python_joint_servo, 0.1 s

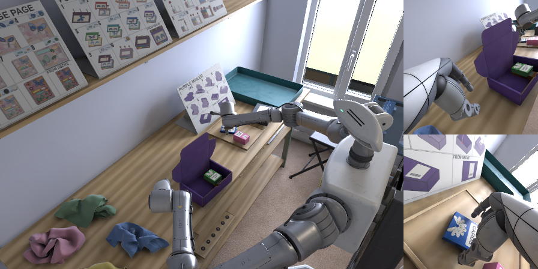R joints 60 43 -68 59 41 -83 107, 783 -458 31, 0 -2 -100, 29 -96 2, 57, tips 10 1 134, 16 101 136, 7 47 80, -11 43 71. L joints 45 73 -49 117 80 -37 26, 631 236 174, -3 -37 -93, -85 50 -18, 17, tips 15 -28 134, 17 -74 135, 7 -47 80, -11 -43 71. Torso joints 717. Base. Camera 36 859 1172, 46 -64 -62, -82 -58 -1
right.servo_j([1.040, 0.758, -1.189, 1.024, 0.715, -1.449, 1.864])
right.gripper.move(0.057)
right.move_thumb(0.010, 0.001, 0.134)
right.move_index(0.016, 0.101, 0.136)
right.move_middle(0.007, 0.047, 0.080)
right.move_ring(-0.011, 0.043, 0.071)
left.servo_j([0.788, 1.282, -0.861, 2.039, 1.397, -0.647, 0.449])
left.gripper.move(0.017)
left.move_thumb(0.015, -0.028, 0.134)
left.move_index(0.017, -0.074, 0.135)
left.move_middle(0.007, -0.047, 0.080)
left.move_ring(-0.011, -0.043, 0.071)
torso.move(0.717)
base.move(0.000, 0.000, 0.000)

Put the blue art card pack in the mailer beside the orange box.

right.servo_j([1.032, 0.745, -1.193, 1.003, 0.706, -1.431, 1.868])
right.gripper.move(0.058)
right.move_index(0.016, 0.102, 0.136)
left.move_thumb(0.014, -0.027, 0.134)
left.move_index(0.016, -0.074, 0.135)
left.move_ring(-0.011, -0.043, 0.070)
